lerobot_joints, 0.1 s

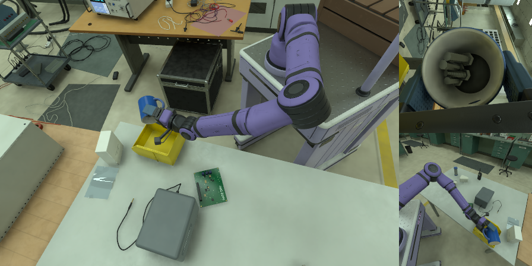R joints -53 80 -57 109 -84 33 -108, 882 -122 191, 56 -83 -2, 21 12 97, 79. Camera 911 509 888, -18 -53 -83, -88 47 -11
{"j1.pos": -53.3, "j2.pos": 80.1, "j3.pos": -57.2, "j4.pos": 109.0, "j5.pos": -84.0, "j6.pos": 33.3, "j7.pos": -108.4, "grip.pos": 84}

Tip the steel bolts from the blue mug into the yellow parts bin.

{"j1.pos": -53.8, "j2.pos": 81.2, "j3.pos": -57.5, "j4.pos": 108.5, "j5.pos": -83.1, "j6.pos": 36.1, "j7.pos": -111.7, "grip.pos": 74}
